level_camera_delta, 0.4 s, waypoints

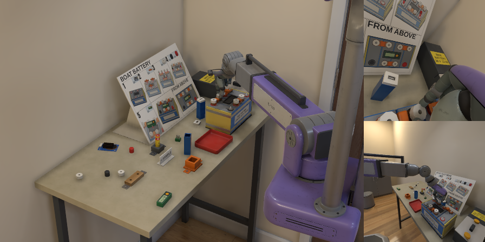R 164 1110 2132, -1 100 0, -20 0 98, 2, tips 14 31 122, 16 64 123, 7 32 74, -8 29 67, -17 30 58. Base. Camera 1245, 0 50 86, 100 0 0

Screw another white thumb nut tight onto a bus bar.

R500500499500608499498t507515496i501489498m500500497r500500496l500501499 B500500500
